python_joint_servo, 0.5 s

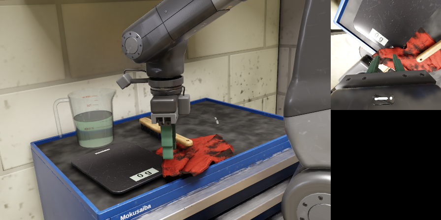R joints -30 9 109 0 61 -24, 363 104 70, 0 0 -100, 82 -58 0, 39. Torso joints 458. Camera -206 386 343, 86 -42 -28, -45 -89 -6
arm.servo_j([-0.531, 0.164, 1.907, 0.003, 1.067, -0.425])
arm.gripper.move(0.039)
torso.move(0.458)

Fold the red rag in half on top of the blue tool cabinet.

arm.servo_j([-0.454, 0.218, 1.854, -0.001, 1.066, -0.861])
arm.gripper.move(0.047)
